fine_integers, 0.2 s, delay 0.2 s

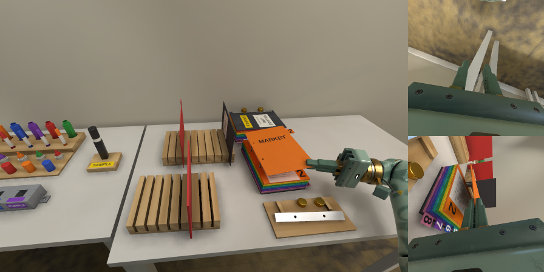R 462 -402 955, 49 86 -12, 1 13 99, 1. L 294 149 662, 19 -22 -96, 8 97 -21, 28. Base. Head -12 37. Camera 171 -19 1337, 78 -17 -61, -21 -98 0
46240,-40201,95458,4783,20485,17872,123,29357,14874,66180,899,29185,-3228,2850,0,0,0,-2143,6494

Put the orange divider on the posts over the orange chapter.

46197,-39821,94651,4771,20473,17881,0,29356,14887,66178,899,29184,-3233,2850,5,8,0,-2144,6499
